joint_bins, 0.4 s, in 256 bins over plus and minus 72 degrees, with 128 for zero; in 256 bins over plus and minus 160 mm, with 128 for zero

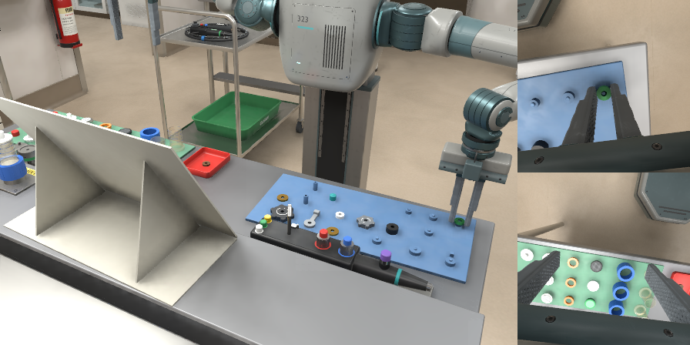R joints 22 114 -3 123 -60 95 -151, 344 -495 1131, 0 0 -100, 0 100 0, 128. L joints 86 77 -91 115 87 -85 36, 484 472 879, 0 0 -100, 2 100 0, 21. Torso joints 661. Base. Camera 1447 462 1520, -76 -39 -52, -45 89 -1

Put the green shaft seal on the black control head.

128 128 128 128 128 128 128 255 131 128 130 128 130 124 128 0 128 128 128 128
